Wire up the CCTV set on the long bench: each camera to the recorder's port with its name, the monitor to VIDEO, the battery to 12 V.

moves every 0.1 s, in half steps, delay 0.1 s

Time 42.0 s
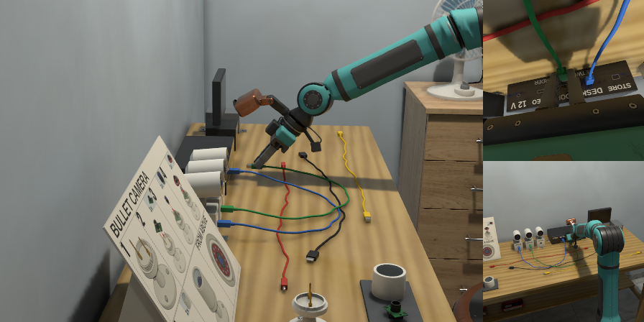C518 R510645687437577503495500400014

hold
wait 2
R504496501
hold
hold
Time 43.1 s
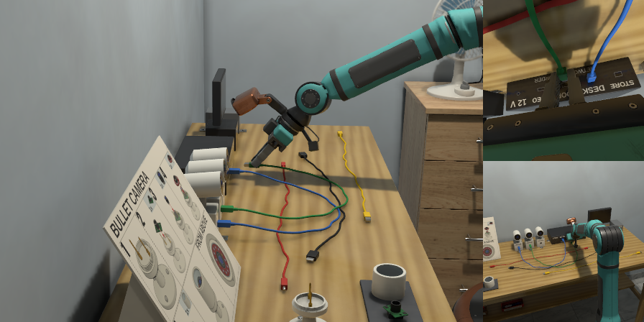C518 R508644688436577503495500400014

R464496507
R471496502
R477496502
R480498500
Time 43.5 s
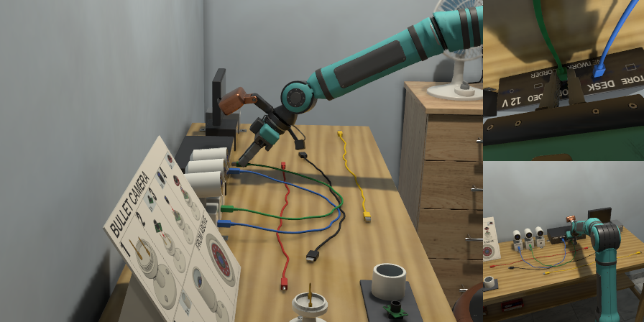C518 R500645690437578503495500400014

R479500502
R481500502
R481500502
R485500503501500504500
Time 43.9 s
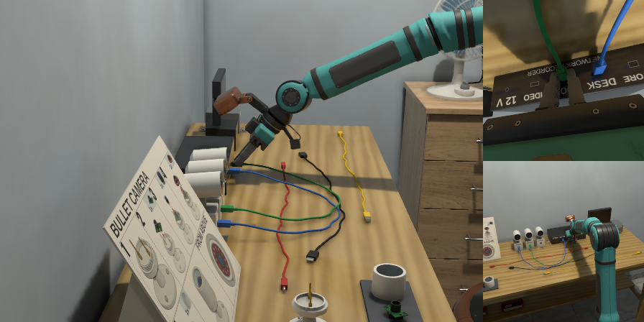C518 R497644690438578503495500400014

hold
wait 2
R498498502
R502496500500500502511
hold
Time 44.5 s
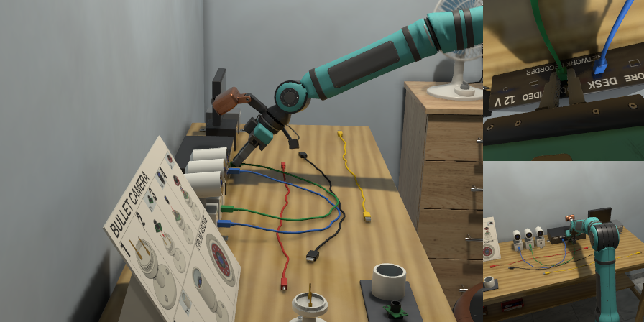C518 R497644690437578503495500400014

hold
R504496501
hold
hold
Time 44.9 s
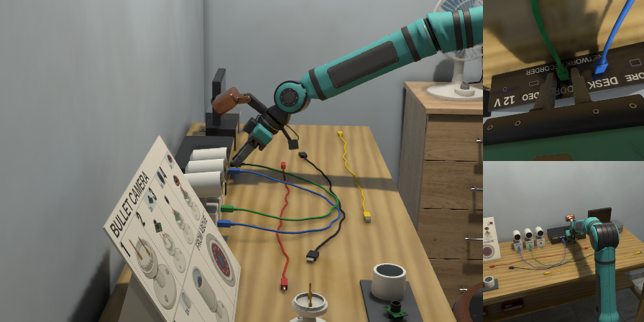C518 R496645690437578503495500400025

hold
R523476497500494500500
R545454489500486500500
R571438473500476502500
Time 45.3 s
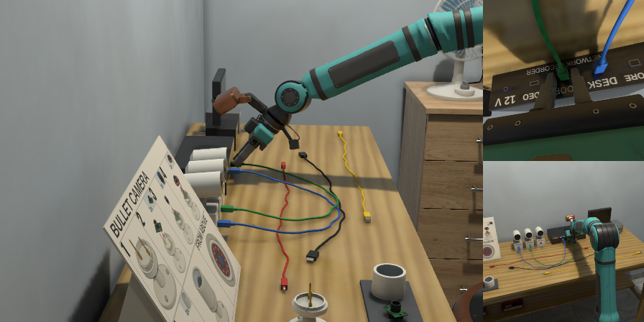C518 R497644690437578502496500400025

R582446459500466500500
R584464446500458500500
R580482439500456500500
R574494435500456500500
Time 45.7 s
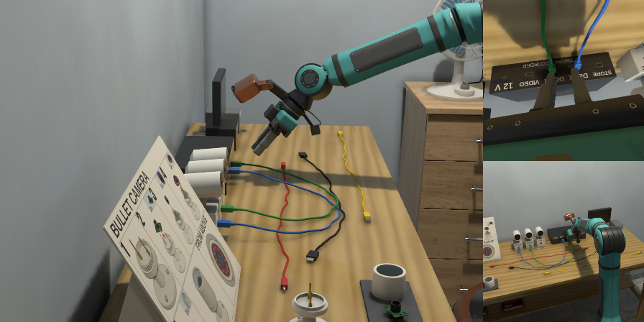C518 R511634683437577490516500401025

R571498433498456500500
R571500433498454498500
R573500433498454498500
R573502433500454498500
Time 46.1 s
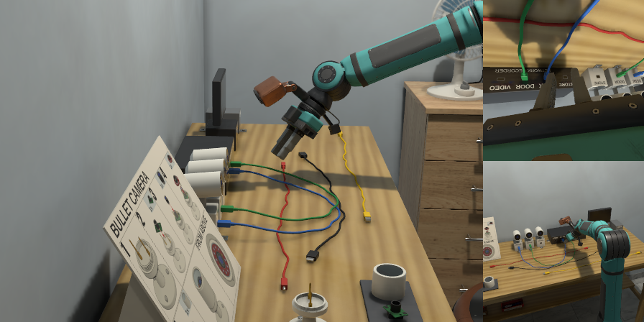C518 R525633671442577473543501410025

R573502433500456500500
R575502433498456500500
R575500433498456498500
R575500433498454498500
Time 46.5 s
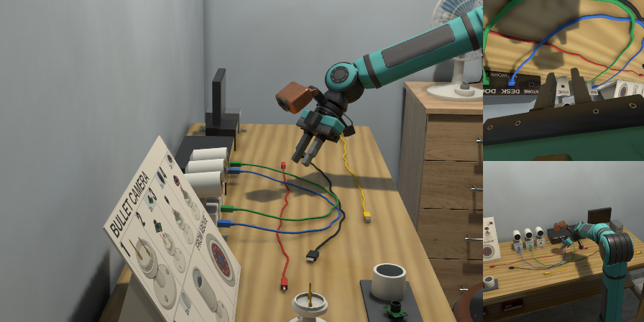C518 R538634658452577458567501426025

R575502433500454498500
R577502434498456498500
R576502436498456498500
R576502436498454498500
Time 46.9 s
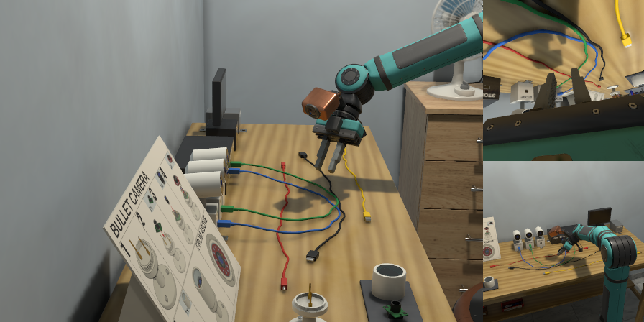C518 R552635646467578447585501448025

R574504435500454500500
R572506437500456500500
R568510438500456498500
R552518447500462498500
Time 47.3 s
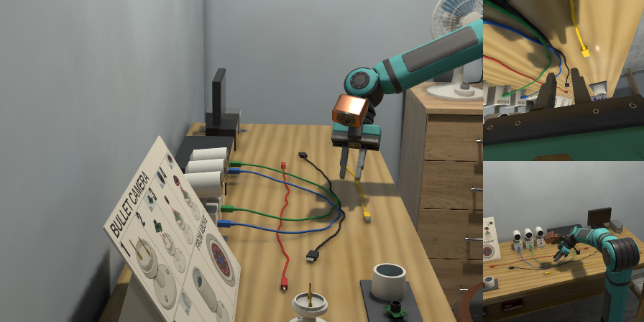C518 R566635634483578439597501475025

R533522456500470498500
R517516475498482498500
R508506489
hold
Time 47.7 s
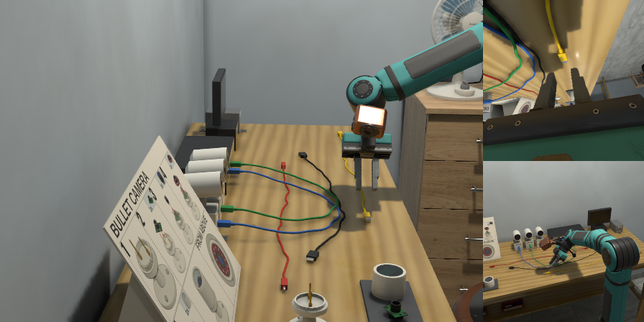C518 R573639625496578438600501495025

R502498500
hold
hold
hold
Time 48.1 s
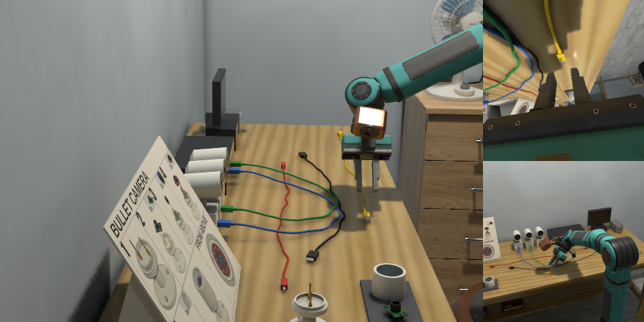C518 R573639625497578437600500495025

R500514488
R501530476502500500500
R500544469
R499546473
R500544482
